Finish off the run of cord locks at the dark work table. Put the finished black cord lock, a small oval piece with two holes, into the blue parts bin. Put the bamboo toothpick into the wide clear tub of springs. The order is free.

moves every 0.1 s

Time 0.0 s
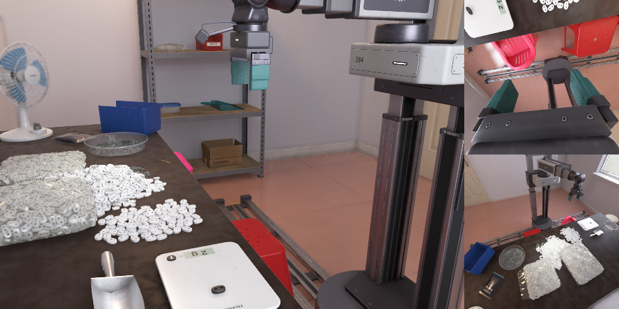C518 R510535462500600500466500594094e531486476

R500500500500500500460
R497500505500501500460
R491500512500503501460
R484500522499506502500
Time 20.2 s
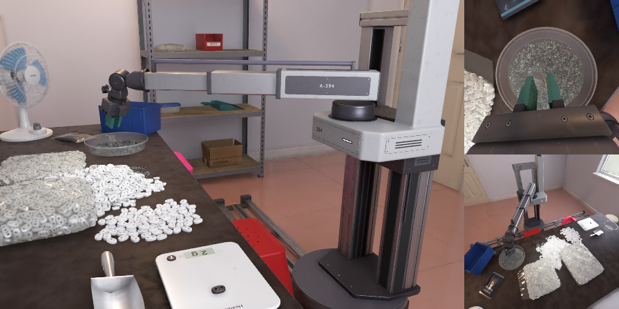C518 R387592625471593523562500578020e426547609

hold
hold
hold
hold
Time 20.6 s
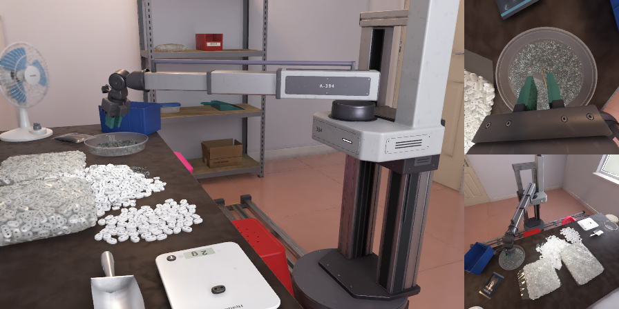C518 R387592625471593523562500578020e426547609

hold
hold
hold
hold
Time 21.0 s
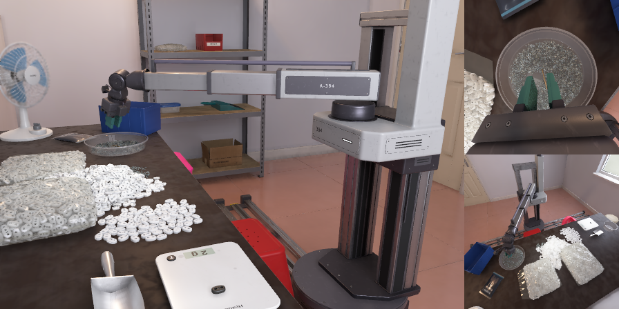C518 R387592625471593523562500578020e426547609

hold
hold
hold
hold
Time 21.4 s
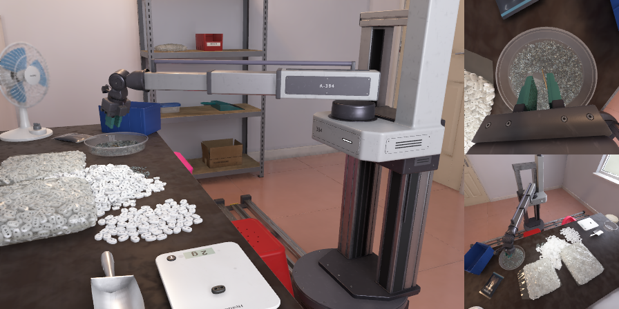C518 R387592625471593523562500578020e426547609

hold
hold
hold
R503500491500497500521
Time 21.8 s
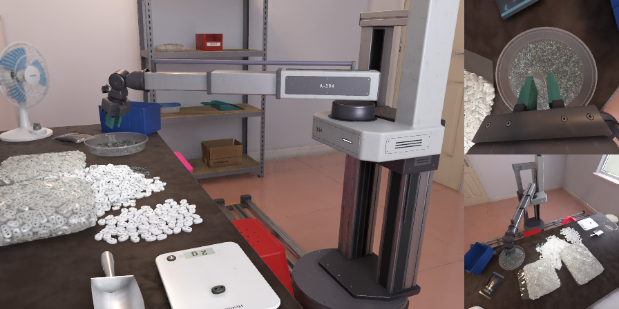C518 R387592625471593523562500579020e426547609

R506500480500494500500
R509500468500491500500
R510500460500488500500
R513500454500486500500
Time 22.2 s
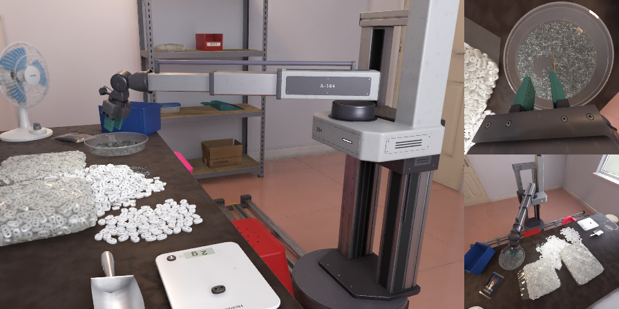C518 R390592611468593519550500587033e430547600

R515500449500485500500
R516500447500485500500
R516500447500484500500
R517500446500484500500
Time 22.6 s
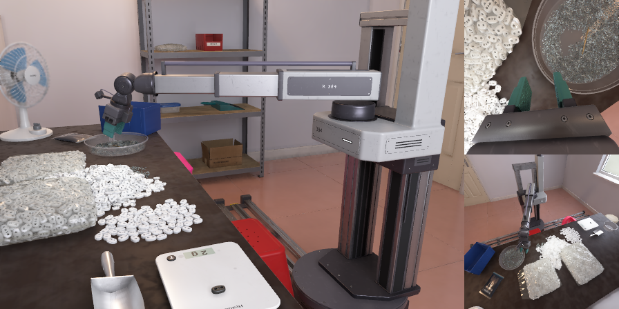C518 R397592588464593511529500596041e438547584

R517500447499484500500
R518500447499485500500
R518500447500485500500
R519500447500485500500
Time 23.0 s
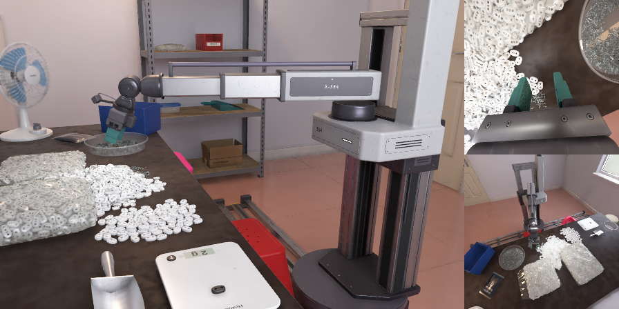C518 R403592569462593504510500599041e446547568

R519500446500484499500
R520500447499484499500
R520500447499485500500
R522501446500485500500
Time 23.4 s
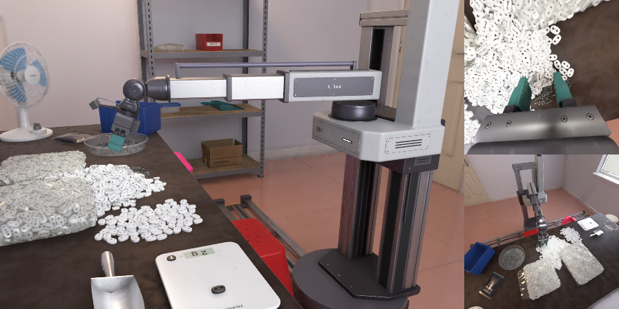C518 R411592546463593495488500599041e453547552

R522501447500485500500
R522500447500484500500
R522500447499484500500
R523500447499484499500
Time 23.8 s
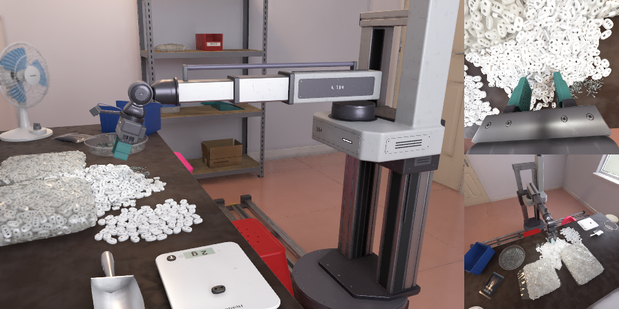C518 R420593521465593487463500593041e461547536

R524500448500485499500
R524500448500485500500
R524500448499484500500
R525500448499484500500
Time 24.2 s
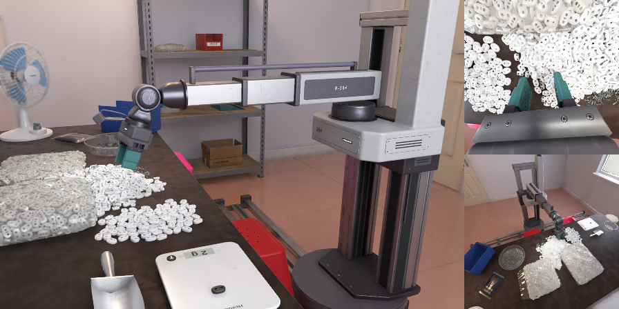C518 R430593499469593479443500582041e467547521

R526500449500485500500
R526500450500485500500
R526500449500484499500
R526500450499484499500
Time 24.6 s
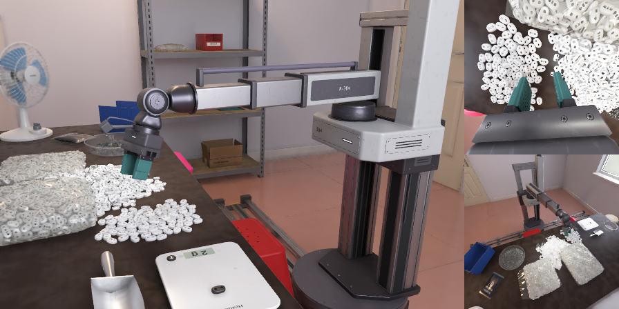C518 R441593477475593473426500567041e474547505

R527499450499484500500
R527499451500485500500
R528500451500485500500
R528500451500484500500
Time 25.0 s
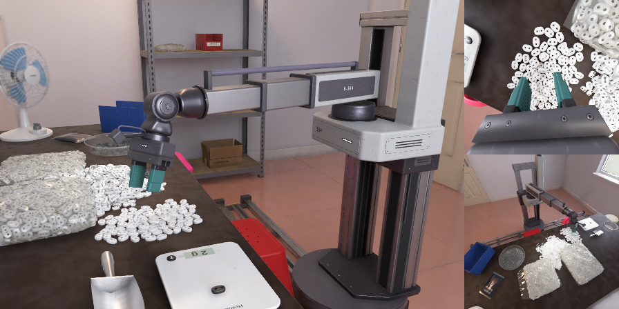C518 R452593456481593468413499549041e480547488

R528500453499484500500
R528499453500485499500
R528500454500485499500
R529500454500484500500
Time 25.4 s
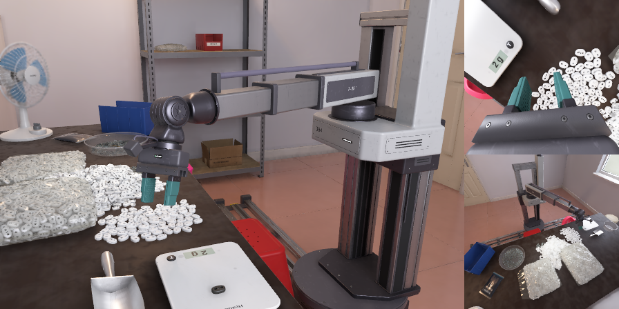C518 R463593436489593465404500529041e486547472

R529500455499485500500
R529499455499485500500
R529500455500484500500
R529500456500484500500
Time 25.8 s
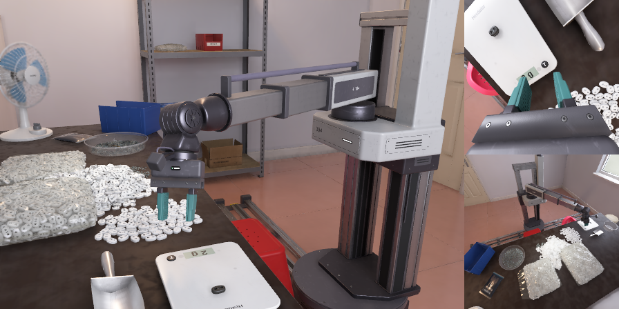C518 R475593417497593463400499506041e493547456

R529500456500485499500
R529499458500485499500
R528499458500485500500
R527500460499485500500
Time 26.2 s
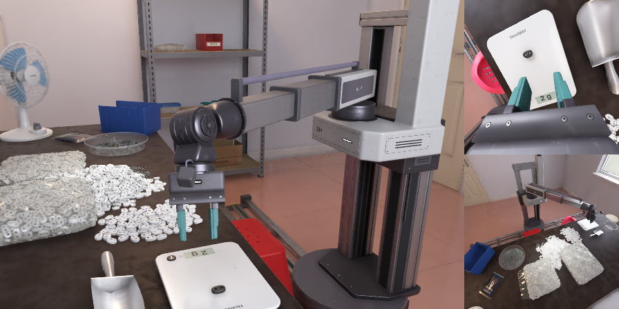C518 R487592399505593464401500484041e499547438

R524500465499487500500
R520500472500489500500
R516499478500492500500
R511500485500495499500
